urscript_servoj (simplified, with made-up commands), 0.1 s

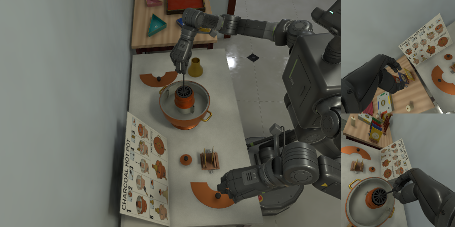R joints 73 39 -43 94 83 -86 -11, 518 -153 1094, 3 3 -100, 53 84 4, 7, tips 15 34 124, 24 56 125, 6 55 126, -10 43 56, -22 42 51. L joints 10 109 16 107 103 -72 23, 399 422 1201, 0 -1 -100, -100 0 0, 36, tips 15 -21 124, 24 -72 126, 6 -73 125, -10 -40 65, -21 -39 59. Torso joints 305. Base. Camera 547 658 1932, 3 -57 -82, -100 3 -6
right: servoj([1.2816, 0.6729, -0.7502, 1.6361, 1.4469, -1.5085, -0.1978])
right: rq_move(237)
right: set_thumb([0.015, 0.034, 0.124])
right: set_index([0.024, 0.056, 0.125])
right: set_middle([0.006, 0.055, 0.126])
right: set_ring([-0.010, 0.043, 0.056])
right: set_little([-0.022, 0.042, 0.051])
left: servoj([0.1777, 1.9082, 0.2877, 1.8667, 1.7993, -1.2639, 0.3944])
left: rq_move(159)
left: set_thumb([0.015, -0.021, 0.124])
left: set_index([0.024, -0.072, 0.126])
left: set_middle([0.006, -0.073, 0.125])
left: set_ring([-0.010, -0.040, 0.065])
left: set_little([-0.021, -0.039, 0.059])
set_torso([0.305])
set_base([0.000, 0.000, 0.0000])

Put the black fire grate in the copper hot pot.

right: servoj([1.2267, 0.6880, -0.7552, 1.6592, 1.4268, -1.4685, -0.2098])
right: rq_move(255)
right: set_thumb([0.015, 0.045, 0.120])
right: set_index([0.023, 0.049, 0.124])
right: set_middle([0.005, 0.050, 0.123])
right: set_ring([-0.011, 0.043, 0.056])
left: rq_move(160)
left: set_index([0.024, -0.071, 0.126])
set_base([0.000, 0.000, 0.0001])
